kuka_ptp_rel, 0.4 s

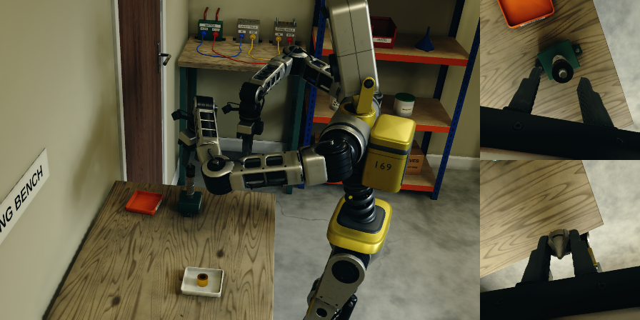R joints 103 21 -98 107 -80 84 -100, 374 -29 1055, 0 0 -100, 8 -100 0, 25. L joints 75 23 -67 87 -113 96 -142, 525 74 1038, 21 -7 -98, -34 -94 0, 47. Torso joints 479. Base. Camera -158 1490 1927, 30 -82 -49, -93 -37 6

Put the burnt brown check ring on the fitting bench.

R: PTP_REL {A1 -0.02, A2 0.06, A3 -0.01, A4 0.03, A5 -0.02, A6 -0.02, A7 -0.03}
R: GRIP(0.0)
L: PTP_REL {A1 -2.43, A2 -0.83, A3 -2.00, A4 -1.95, A5 -2.11, A6 -3.77, A7 -1.28}
L: GRIP(44.0)
